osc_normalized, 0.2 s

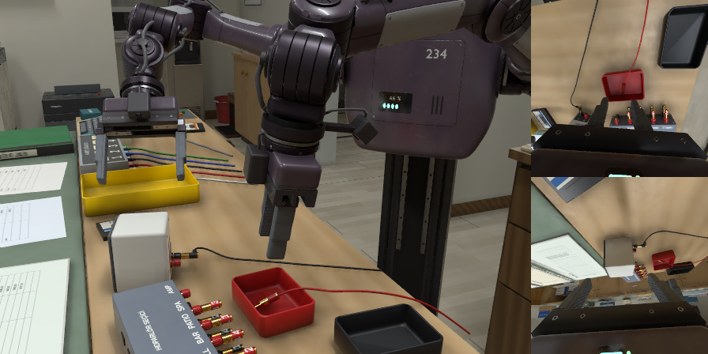R 562 -323 138, 60 38 -71, -53 85 0, 102. L 619 -88 105, -3 -18 -98, 81 57 -13, 40. Camera 1117 129 368, -86 -39 -32, -41 91 0

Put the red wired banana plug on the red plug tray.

done
